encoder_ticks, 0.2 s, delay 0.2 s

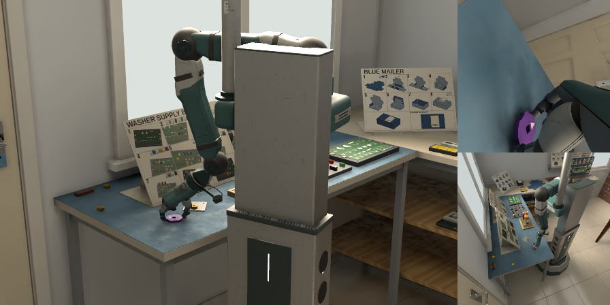R joints -106 80 119 -64 -42, -43 394 795, 32 36 -88, -75 66 0, 31, tips 15 14 125, 15 77 125, 6 44 71. Torso joints 826. Base. Camera -1616 -754 1625, 82 49 -31, 51 -86 -1
839,2954,3396,1324,1570,31,15,14,125,15,77,125,6,44,71,826,0,0,2048

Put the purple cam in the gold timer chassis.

863,2914,3387,1445,1803,17,15,17,124,15,74,125,6,44,70,826,0,0,2048
